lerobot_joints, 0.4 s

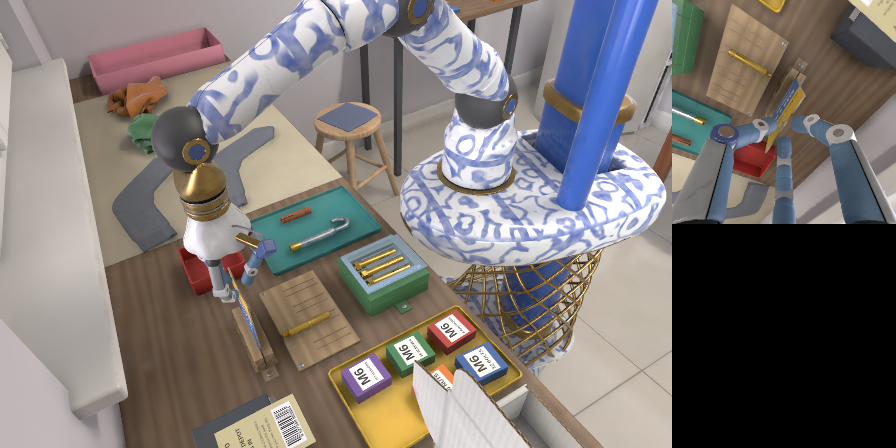R joints -28 40 -8 72 5 69 7, 573 220 158, 0 0 -100, 97 23 0, 20, tips 0 -18 146, 16 9 147, -15 9 147. Torso joints 454. Base. Camera 494 715 675, -13 -74 -66, -97 24 -8
{"j1.pos": -27.9, "j2.pos": 39.5, "j3.pos": -7.6, "j4.pos": 71.6, "j5.pos": 4.8, "j6.pos": 69.0, "j7.pos": 6.8, "grip.pos": 14, "thumb_x.pos": 0.0, "thumb_y.pos": -18.0, "thumb_z.pos": 146.4, "index_x.pos": 15.8, "index_y.pos": 8.7, "index_z.pos": 146.7, "middle_x.pos": -15.0, "middle_y.pos": 8.8, "middle_z.pos": 146.8, "t1.pos": 454.0, "forward.pos": 0.0, "left.pos": 0.0, "turn_left.pos": 0.0}

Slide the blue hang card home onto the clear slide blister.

{"j1.pos": -28.4, "j2.pos": 40.0, "j3.pos": -8.5, "j4.pos": 73.3, "j5.pos": 5.5, "j6.pos": 66.7, "j7.pos": 6.5, "grip.pos": 8, "thumb_x.pos": 0.0, "thumb_y.pos": -13.0, "thumb_z.pos": 146.4, "index_x.pos": 10.8, "index_y.pos": 6.7, "index_z.pos": 146.7, "middle_x.pos": -10.0, "middle_y.pos": 5.8, "middle_z.pos": 146.8, "t1.pos": 454.1, "forward.pos": 0.0, "left.pos": 0.0, "turn_left.pos": 0.0}
